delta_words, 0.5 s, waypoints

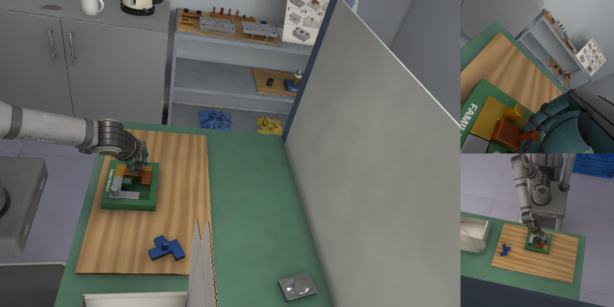R -125 679 675, 13 99 0, 29 -4 96, 7, tips 13 27 104, 21 47 105, 5 47 105. Camera 739, 12 65 75, 98 -18 0

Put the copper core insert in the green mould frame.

R down 8 away 1 tipright 1 close 7t500501500i500499500m500499500
